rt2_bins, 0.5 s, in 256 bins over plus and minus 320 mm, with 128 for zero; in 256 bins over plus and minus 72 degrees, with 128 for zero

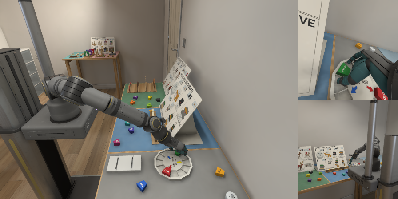R 619 -139 806, 15 30 -94, 86 -51 -2, 35, tips 12 7 105, 13 72 105, 5 36 59. Base. Camera 484 -692 1386, 0 88 -47, 100 -2 -2

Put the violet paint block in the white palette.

0 126 130 138 127 129 129 138 128 128 128 128 128 128 128 128 129 128 128 128
